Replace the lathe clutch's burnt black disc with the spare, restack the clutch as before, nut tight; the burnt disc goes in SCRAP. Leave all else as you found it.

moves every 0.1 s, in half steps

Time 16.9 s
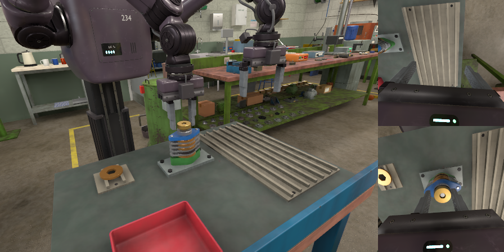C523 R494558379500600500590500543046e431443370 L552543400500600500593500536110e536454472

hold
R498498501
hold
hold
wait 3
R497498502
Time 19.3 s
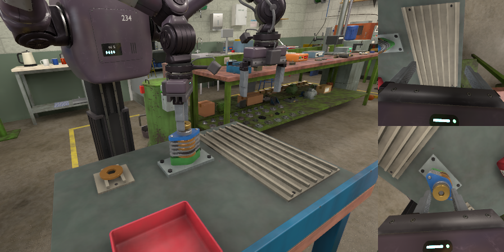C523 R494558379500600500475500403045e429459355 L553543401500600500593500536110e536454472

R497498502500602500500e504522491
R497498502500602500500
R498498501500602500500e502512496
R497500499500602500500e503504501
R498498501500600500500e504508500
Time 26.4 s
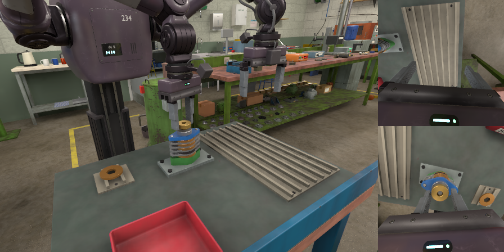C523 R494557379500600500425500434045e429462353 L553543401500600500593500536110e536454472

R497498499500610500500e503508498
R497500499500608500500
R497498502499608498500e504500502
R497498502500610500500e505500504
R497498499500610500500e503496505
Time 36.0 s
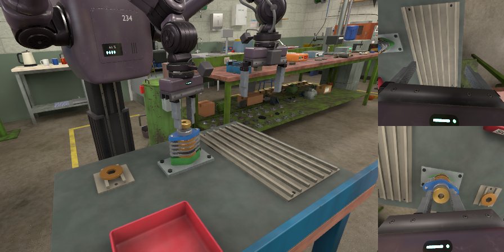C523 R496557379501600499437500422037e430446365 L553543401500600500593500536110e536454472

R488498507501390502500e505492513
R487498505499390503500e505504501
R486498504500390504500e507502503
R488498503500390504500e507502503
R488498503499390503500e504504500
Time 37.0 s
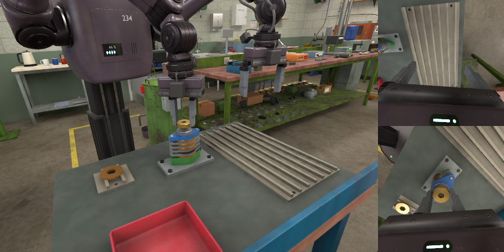C523 R495557379501600500597500474037e430444367 L553543401500600500593500536110e536454472

R489498502498392501500e506492515
R491498501498402501510
R491498501498438501508
R491498501500476500500
R491498501501494502500
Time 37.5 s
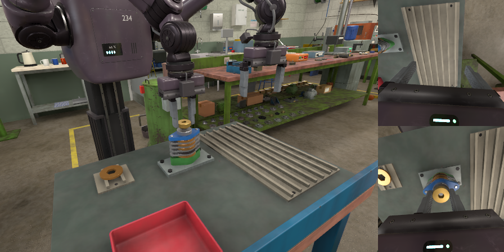C523 R495557379500600500590500543038e431441371 L553543401500600500593500536110e536454472

hold
hold
hold
hold
hold
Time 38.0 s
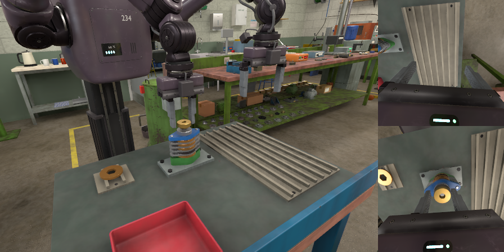C523 R494557379500600500590500543045e431441371 L552543401500600500593500536110e536454472

hold
hold
R496498500500546500500
R497498499500594500500
R497498499499608498500
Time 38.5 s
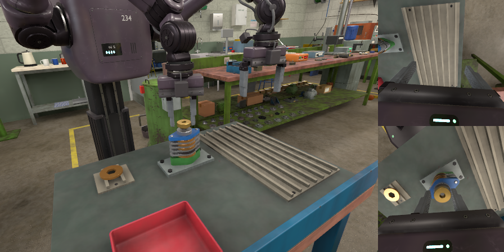C523 R494557379500600500600500499045e430444368 L553543401500600500593500536110e536454472

R497500499500608500500
R497500502500610500500
R497498502500610500500
R497498502500608500500e501526478
R497498499500610500500
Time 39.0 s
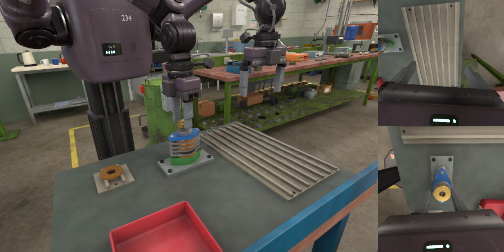C523 R494557379500600500549501413045e429451360 L553543401500600500593500536110e536454472

R498500501499608498500
R498500501500608500500
R496498500500610500500
R496498500500610500500e502526487
R496500500500608500500
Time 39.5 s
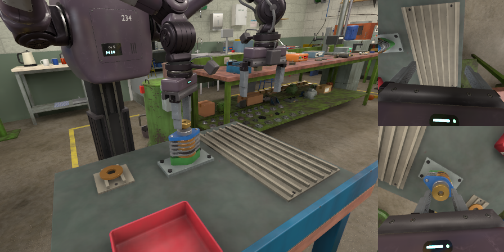C523 R494557379500600500449500414045e429459355 L553543401500600500593500536110e536454472

R497500499500608500500
R497498502500610500500e502518492
R498498501500610500500e504504500
R498498501500608500500e505504501
R496500500500610500500e504500502
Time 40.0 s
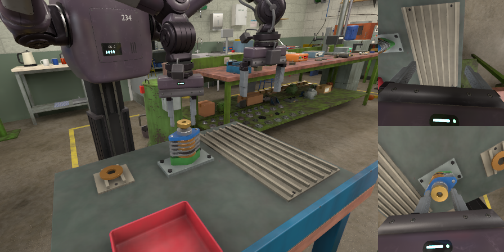C523 R494557379500600500400500501045e429463353 L553543401500600500593500536110e536454472

R496500500500610500500e503504501
R497498499500610500500e504500502
R497498499500610500500e504502502
R496498500500608500500e504500502
R496500500500608500500e503504501
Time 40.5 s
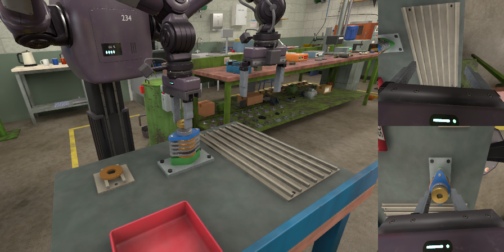C523 R494557379500600500451500587045e429463353 L553543401500600500593500536110e536454472

R498498501500608500500e504500502
R498498501500606500500
R498498501500596500460e503508498
R496500500500560500460
R496500500500524500460
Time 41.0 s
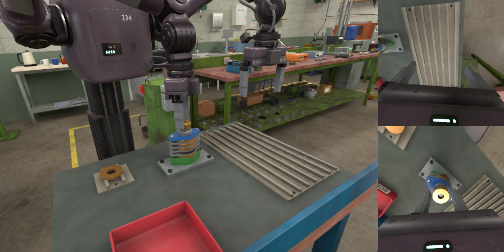C523 R494557379500600500525500597045e429464352 L553543401500600500593500536110e536454472

R496498500500508500500
R497498502500496500463
R497498502500456500500e501488506
R497498502502412499500
R497498502500394500500e502474515
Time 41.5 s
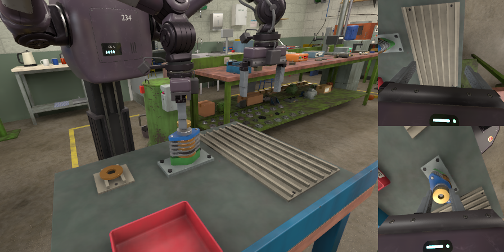C523 R494557379500600500485500599037e429461353 L553543400500600500593500536110e536454472

R498496504500390500500
R498496504500388500500
R497496507500388500500e503470521
R495496508500390500500
R495496508500390500500
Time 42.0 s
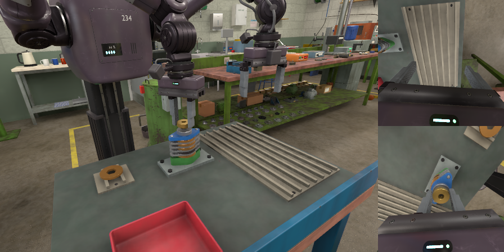C523 R495557378500600500407500537037e429454358 L553543400500600500593500536110e536454472

R493496509500388500500e505472525
R492496510500388500500e505470527
R492494510501388502500e505474527
R490494511501388502500e505476527
R489494509501390502500e505480525
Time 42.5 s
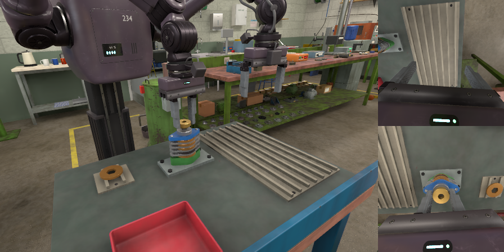C523 R496557378501600499422500437037e430446365 L553543400500600500593500536110e536454473

R486494508501390502500e505490513
R486494508501388502500e505498504
R485494506500388504500e505500504
R484494505500390504500e505502504
R486492504499390503500e505502504
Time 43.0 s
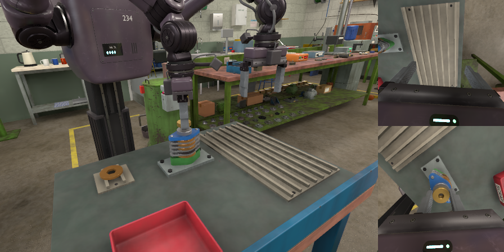C523 R496557379501600500515500401037e430444367 L553543401500600500593500536110e536454472

R488492503499390503500e506500506
R487492501499390503500e508500505
R487492501499390503500e507500503
R487492501497398502500e507498508
R488492500497436502500
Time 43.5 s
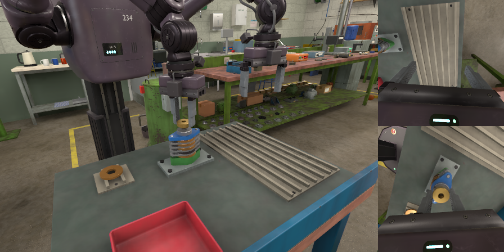C523 R495556379501600501588500452037e430444367 L553543401500600500593500536110e536453472

R488492500498478501500
hold
hold
R490486499499502503500
R488474496499506503500
